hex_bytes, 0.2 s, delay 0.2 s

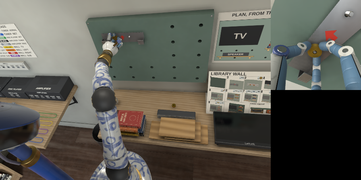R -238 630 1032, 22 0 97, 13 99 -3, 22, tips 0 -19 145, 14 8 146, -18 13 146. Base. Camera 1186, -13 73 67, 98 18 0

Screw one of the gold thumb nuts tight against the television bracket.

808800801806809D47F3580080080080F804801800800800800800800
